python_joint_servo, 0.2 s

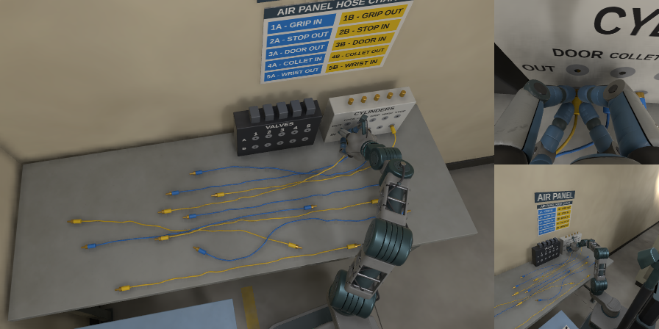R joints 7 32 13 99 -27 25 122, 714 -248 74, 73 -7 -68, -55 -66 -52, 14, tips 0 -15 158, 15 0 158, 0 17 158, -17 0 158. Torso joints 381. Base. Camera 176 332 1226, 43 -16 -89, -33 -94 1
arm.servo_j([0.130, 0.565, 0.220, 1.726, -0.467, 0.430, 2.127])
arm.gripper.move(0.014)
arm.move_thumb(0.000, -0.015, 0.158)
arm.move_index(0.015, 0.000, 0.158)
arm.move_middle(0.000, 0.017, 0.158)
arm.move_ring(-0.017, 0.000, 0.158)
torso.move(0.381)
base.move(0.000, 0.000, 0.000)

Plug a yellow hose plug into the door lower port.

arm.servo_j([0.125, 0.562, 0.234, 1.721, -0.460, 0.403, 2.123])
arm.gripper.move(0.000)
arm.move_thumb(0.000, -0.015, 0.157)
arm.move_index(0.016, 0.000, 0.157)
arm.move_middle(0.000, -0.012, 0.140)
arm.move_ring(0.013, 0.000, 0.139)
